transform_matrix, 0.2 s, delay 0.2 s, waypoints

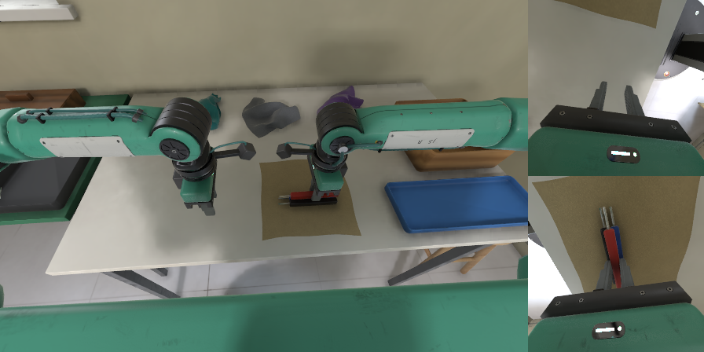R 422 -148 40, 0 0 -100, 100 2 0, 15. L 381 102 84, 0 0 -100, -100 -1 0, 34. Head -3 53. Camera 129 -4 509, 60 -3 -80, -5 -100 0
right matrix: -0.024 1.000 0.002 0.422 1.000 0.024 0.004 -0.148 0.004 0.002 -1.000 0.040; gripper: 0.015
left matrix: 0.005 -1.000 -0.001 0.381 -1.000 -0.005 0.004 0.102 -0.004 0.001 -1.000 0.084; gripper: 0.034
head: -0.050 0.923

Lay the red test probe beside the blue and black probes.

right matrix: -0.024 1.000 0.002 0.422 1.000 0.024 0.005 -0.147 0.005 0.002 -1.000 0.037; gripper: 0.021
left matrix: 0.006 -1.000 0.000 0.382 -1.000 -0.006 0.004 0.102 -0.004 0.000 -1.000 0.084
